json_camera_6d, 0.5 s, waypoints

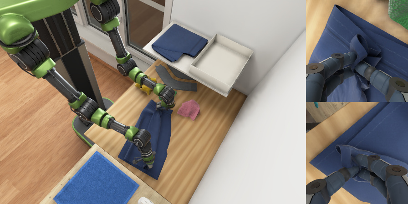R -35 356 1151, -5 52 86, -47 -77 43, 0, tips 0 -5 145, 12 6 147, -12 8 147. L 48 48 1370, -45 33 83, 89 30 36, 0, tips 0 5 143, 12 -9 146, -12 -8 147. Base. Camera 1241, 5 -52 -85
{"right": {"position": [-0.035, 0.356, 1.151], "rotation": [-0.880, 0.382, -0.283, -0.473, -0.767, 0.434], "gripper": 0.000, "thumb": [0.000, -0.005, 0.145], "index": [0.012, 0.006, 0.147], "middle": [-0.012, 0.008, 0.147]}, "left": {"position": [0.048, 0.048, 1.370], "rotation": [0.132, -0.894, 0.427, 0.885, 0.300, 0.355], "gripper": 0.000, "thumb": [0.000, 0.005, 0.143], "index": [0.012, -0.009, 0.146], "middle": [-0.012, -0.008, 0.147]}, "base": [0.000, 0.000, 0.000]}

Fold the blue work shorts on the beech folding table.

{"right": {"position": [-0.028, 0.374, 1.168], "rotation": [-0.871, 0.341, -0.353, -0.465, -0.804, 0.370], "gripper": 0.000, "thumb": [0.000, 0.024, 0.125], "index": [0.012, -0.021, 0.132], "middle": [-0.012, -0.017, 0.133]}, "left": {"position": [0.053, 0.050, 1.377], "rotation": [0.150, -0.903, 0.403, 0.818, 0.342, 0.463], "gripper": 0.000, "thumb": [0.000, -0.021, 0.126], "index": [0.012, 0.014, 0.134], "middle": [-0.012, 0.017, 0.133]}, "base": [0.000, 0.000, 0.000]}
